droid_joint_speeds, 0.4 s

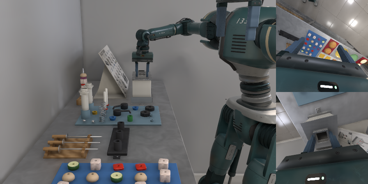R joints 88 94 -95 113 -96 84 -53, 340 -469 1024, 1 -6 -100, 96 -28 3, 45. L joints 149 67 -116 106 119 -112 39, 351 347 1294, 0 0 -100, 0 100 0, 110. Torso joints 492. Base. Camera 763 942 1341, -26 -93 -27, -96 27 0

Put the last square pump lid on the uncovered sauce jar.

[-0.02, -0.03, -0.01, -0.12, 0.10, -0.02, -0.10, 0.65, 0.00, 0.00, 0.00, 0.00, 0.00, 0.00, 0.00, 0.00, 0.000, 0.000, 0.000, 0.000]
